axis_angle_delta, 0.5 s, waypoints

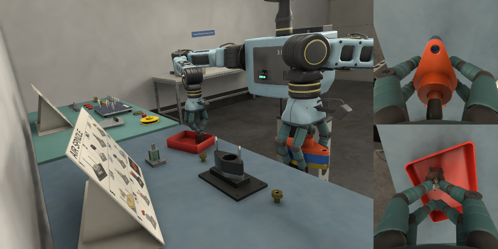R 339 -231 939, 2 -1 -100, 99 -12 2, 5, tips 19 -10 131, 19 11 131, -19 7 130, -19 -4 130. L 512 328 1030, 0 0 -100, 99 -13 0, 42, tips 19 28 130, 19 -30 131, -19 -30 131, -19 29 131. Base. Camera 1025 597 1297, -58 -76 -30, -77 63 -11

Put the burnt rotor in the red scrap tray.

right position: 0.0 0.0 0.0; rotation: 0.84 -0.54 0.07 0.2; gripper: 2.9; thumb: 0.0 -1.3 0.0; index: 0.0 1.0 0.0; middle: 0.0 1.4 0.1; ring: 0.0 -1.6 0.0
left position: 0.0 0.0 0.2; rotation: -0.94 -0.35 0.00 0.1; gripper: 2.7; thumb: 0.0 -2.3 -0.7; index: 0.2 3.9 -1.7; middle: 0.2 3.9 -1.8; ring: 0.2 -3.7 -1.7
base: 0.0 0.0 0.0
